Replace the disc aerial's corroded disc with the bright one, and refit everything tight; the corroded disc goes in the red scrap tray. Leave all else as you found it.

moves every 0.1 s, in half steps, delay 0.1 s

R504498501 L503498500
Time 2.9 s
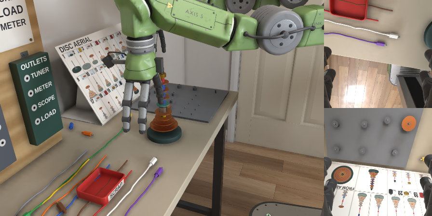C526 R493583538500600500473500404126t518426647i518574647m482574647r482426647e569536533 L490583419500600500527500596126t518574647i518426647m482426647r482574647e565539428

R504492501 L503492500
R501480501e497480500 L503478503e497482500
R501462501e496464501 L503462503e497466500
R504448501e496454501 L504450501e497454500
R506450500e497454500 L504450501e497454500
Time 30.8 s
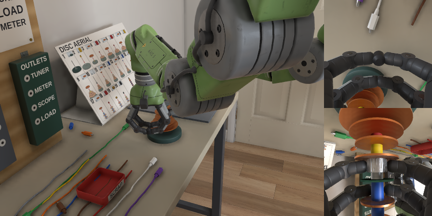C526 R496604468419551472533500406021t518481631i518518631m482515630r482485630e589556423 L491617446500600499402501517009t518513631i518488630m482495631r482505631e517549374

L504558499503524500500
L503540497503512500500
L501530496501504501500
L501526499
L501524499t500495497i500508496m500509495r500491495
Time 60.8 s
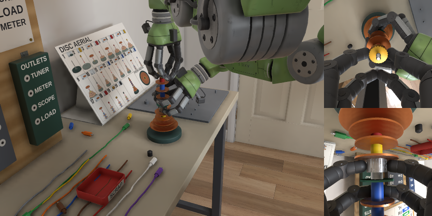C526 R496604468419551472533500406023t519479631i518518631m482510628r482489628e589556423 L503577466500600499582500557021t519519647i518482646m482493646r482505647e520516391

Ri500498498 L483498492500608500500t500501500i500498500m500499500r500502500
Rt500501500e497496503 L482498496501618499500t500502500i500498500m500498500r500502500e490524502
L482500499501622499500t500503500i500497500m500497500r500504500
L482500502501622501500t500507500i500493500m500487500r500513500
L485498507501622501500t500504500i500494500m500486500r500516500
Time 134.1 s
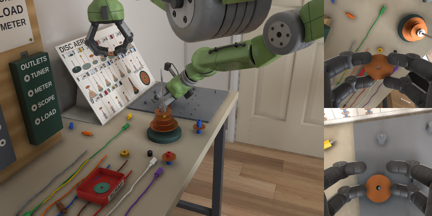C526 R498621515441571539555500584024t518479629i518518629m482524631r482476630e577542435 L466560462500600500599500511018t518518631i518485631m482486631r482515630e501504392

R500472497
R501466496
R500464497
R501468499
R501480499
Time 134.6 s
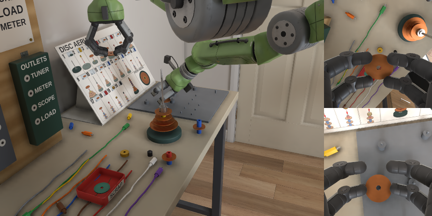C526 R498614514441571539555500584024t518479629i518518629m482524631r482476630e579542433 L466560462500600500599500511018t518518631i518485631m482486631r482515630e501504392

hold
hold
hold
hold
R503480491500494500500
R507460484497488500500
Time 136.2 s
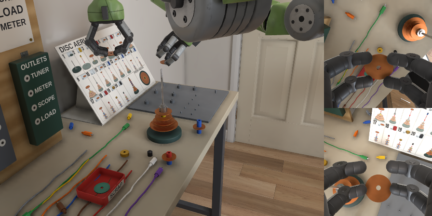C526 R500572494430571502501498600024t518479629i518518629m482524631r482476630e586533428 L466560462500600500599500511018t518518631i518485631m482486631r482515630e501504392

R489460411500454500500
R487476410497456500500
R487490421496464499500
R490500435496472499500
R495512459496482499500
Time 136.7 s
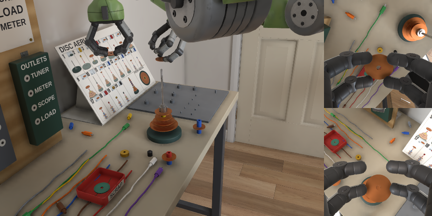C526 R497565471434571476464499593024t518479629i518518629m482524631r482476631e585529425 L466560462500600500599500511018t518518631i518485631m482486631r482515630e501504392

R497520477
R500514492
R501504496
hold
hold
R501506499
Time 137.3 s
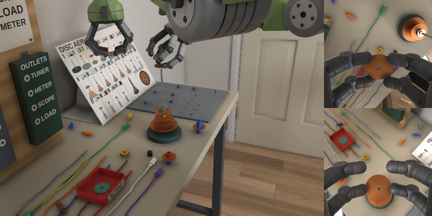C526 R496568468435571472461500592024t518479629i518518629m482524631r482476631e584530424 L466560462500600500599500511018t518518631i518485631m482486631r482515630e501504392

R503514500
R503518500
R501518499
R501522496
R501524496
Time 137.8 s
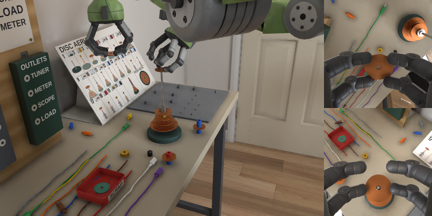C526 R496572468435571472461500592024t518479629i518518629m482524631r482476630e585531424 L466560462500600500599500511018t518518631i518485631m482486631r482515630e501504392

R501524496
R501520499
R501512499
hold
hold
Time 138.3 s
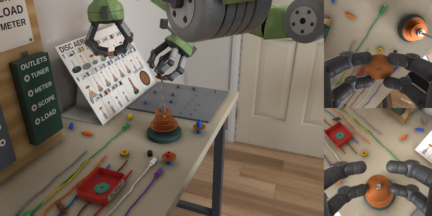C526 R496578468435571472461500592024t518479629i518518629m482524631r482476630e585533424 L466560462500600500599500511018t518518631i518485631m482486631r482515630e501504392

hold
R500514497
R501530499
R501540499
R501544499
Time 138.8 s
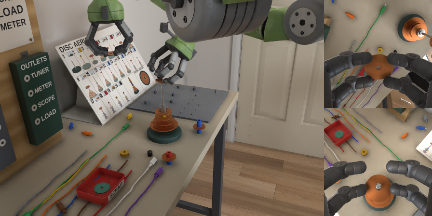C526 R496582468435571472460500592024t518479629i518518629m482524631r482476630e585535424 L466560462500600500599500511018t518518631i518485631m482486631r482515630e501504392

R501546496
R503544497
R501542499501500501500
R501538499
R503532497
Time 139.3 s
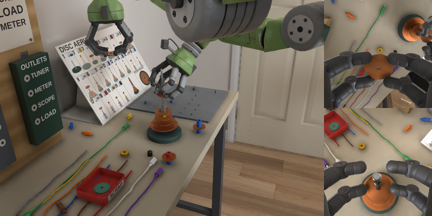C526 R496593468435571472460500592024t518479629i518518629m482524631r482476630e584538425 L466560462500600500599500511018t518518631i518485631m482486631r482515630e501504392

R501522499500500500500
R501512499t500498501i500502501m500496498r500503499
Rt500495501i500507502m500501499r500499500
Rt500493501i500510502m500504499r500496500
Rm500505500r500495500
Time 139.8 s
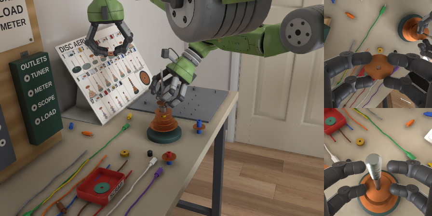C526 R496599468435571472460500592030t518475630i518522630m482524631r482476631e584540426 L466560462500600500599500511018t518518631i518485631m482486631r482515630e501504392

Rm500504500r500496500
hold
hold
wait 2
R516498504
R533498509
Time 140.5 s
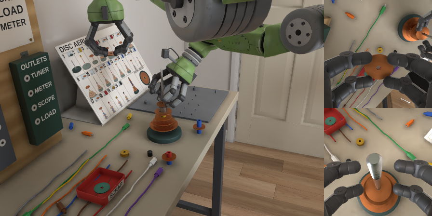C526 R496599468435571472460500592041t518471631i518528631m482528631r482471631e584539425 L466560462500600500599500511018t518518631i518485631m482486631r482515630e501504392

R543494513
R547492518t500504500i500497500m500497500r500503500
R555494517499498501500t500503500i500498500m500498500r500502500
R567498517496494504500t500504499i500495498m500495498r500505498
R581518514494488509500t501500500i500499500m500499500r500501500
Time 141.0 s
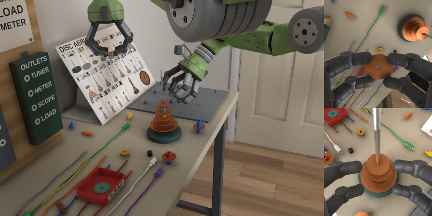C526 R509598473435570471459500591036t518474631i518526631m482527630r482473631e590540426 L466560462500600500599500511018t518518631i518485631m482486631r482515630e501504392

R591538513492484514500t500501499i500497499m500497499r500503499
R592550508490482516500t500500501i500499501m500499501r500501501
R585548507493482516500t499500500i500498500m500498500r500502500
R567540503496488513500t500503500i500495499m500495499r500505499
R548530499494492509500t500501500i500499500m500499500r500501500
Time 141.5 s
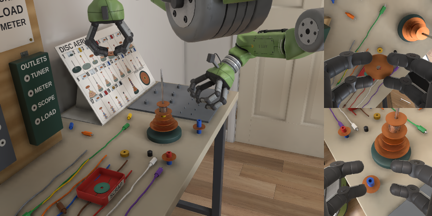C526 R532608476431559457447500585032t518475630i518523630m482524630r482476630e596542435 L466560462500600500599500511018t518518631i518485631m482486631r482515630e501504392

R525516497i500501501m500501501r500499501
Ri500503501
hold
hold
R496516496
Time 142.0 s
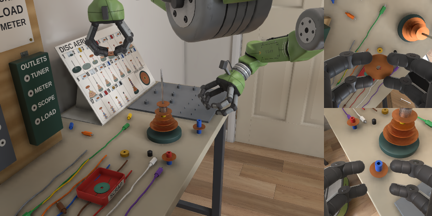C526 R536611476431556454445500583031t518476630i518524631m482523631r482476631e597542437 L466560462500600500599500511018t518518631i518485631m482486631r482515630e501504392

R493532493
R491544492
R489544492
R483540486
R476534482
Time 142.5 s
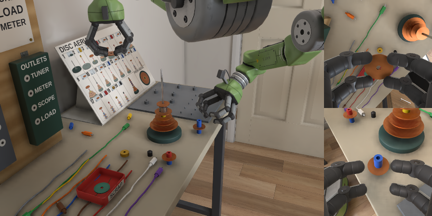C526 R534620475431556454445500583032t518476630i518524631m482524631r482476631e595544441 L466560462500600500599500511018t518518631i518485631m482486631r482515630e501504392

R474522481
R477510481
R480502481
R480500483
R479498485
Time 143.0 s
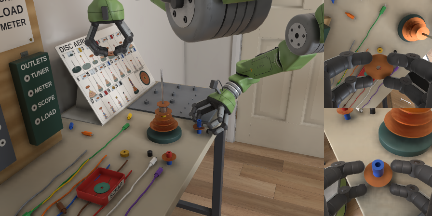C526 R528625471431556454445500583032t518476630i518524631m482524631r482476631e592546439 L466560462500600500599500511018t518518631i518485631m482486631r482515630e501504392

R481498485
R488496489
hold
hold
Rt500504500i500497500m500497500r500503500
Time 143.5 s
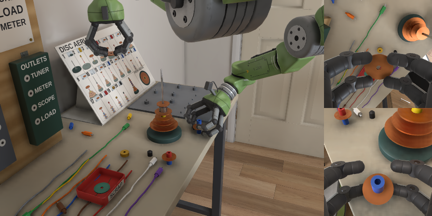C526 R524625469431556454445500583032t518476630i518524631m482524631r482476631e591546437 L466560462500600500599500511018t518518631i518485631m482486631r482515630e501504392

Rt500506500i500495500m500495500r500505500
Ri500495500m500495500r500505500
Rt500503500i500495500m500495500r500505500
Rt500502500i500495500m500495500r500505500
Rt500502500i500495500m500495500r500505500
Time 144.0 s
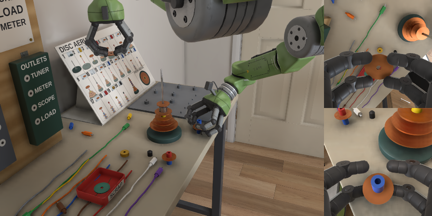C526 R524625469431556454445500583019t518482631i518517631m482517631r482483631e591546437 L466560462500600500599500511018t518518631i518485631m482486631r482515630e501504392

Rt500503500i500495500m500495500r500505500
Rt500503500i500495500m500495500r500505500
Rt500504500i500495500m500495500r500505500
Rt500504500i500495500m500500499r500500499
Rt500504500i500495500r500500499
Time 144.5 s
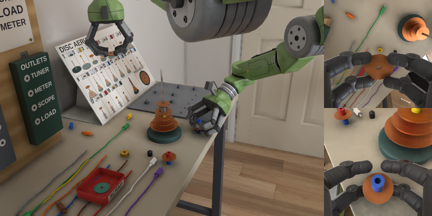C526 R524625469431556454445500583008t518487631i518511631m482513632r482487632e591546437 L466560462500600500599500511018t518518631i518485631m482486631r482515630e501504392

Rt500504500i500495500
Rt500504500i500495500
Rt500504500
Rt500504500
Rt500504499
Rt500501498i500496497m500497498r500504498
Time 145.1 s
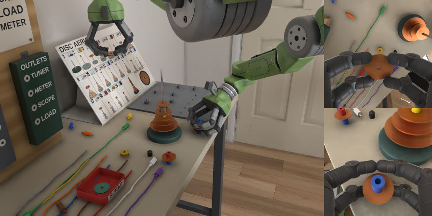C526 R524625469431556454445500583000t518492631i518506632m482514631r482486631e591546437 L466560462500600500599500511018t518518631i518485631m482486631r482515630e501504392

hold
Rt500501498i500495497m500496499r500505498
Ri500495498
hold
hold
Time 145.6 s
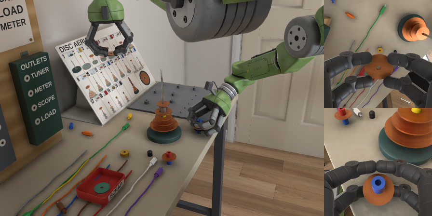C526 R524625469431556454445500583000t518492630i518504630m482514630r482487630e591546437 L466560462500600500599500511018t518518631i518485631m482486631r482515630e501504392

R500492497
R500486497
R500476497i500497498
R501470496
R500460497t500501499
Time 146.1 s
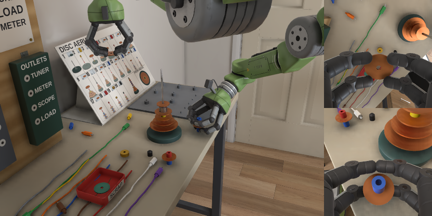C526 R524623469431556454445500583000t518492630i518504631m482514631r482487631e592546436 L466560462500600500599500511018t518518631i518485631m482486631r482515630e501504392

R500456497
R500460497
R501468496
hold
R501492499
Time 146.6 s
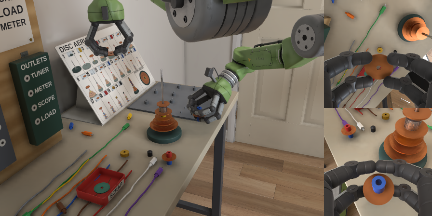C526 R524613468431556455445500584000t518491630i518504631m482514631r482487631e593544431 L466560462500600500599500511018t518518631i518485631m482486631r482515630e501504393

hold
Ri500498498
hold
R500494497
R500476497
